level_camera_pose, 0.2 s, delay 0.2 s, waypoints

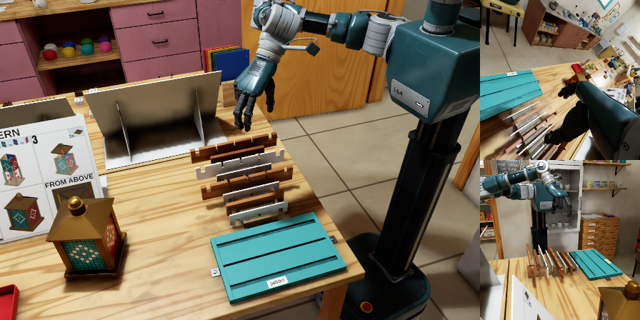R 28 543 810, -1 100 -1, -65 -1 -76, 85, tips 15 -4 124, 23 94 125, 6 98 125, -10 41 66, -21 39 60. Base. Camera 849, -2 64 76, 100 3 0
R507636452499600499435499424085t500500500i500500500m500500500r500500500l500500500 B500500500

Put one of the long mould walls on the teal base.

R502643462499600499460499409049t500520500i501481500m500481500
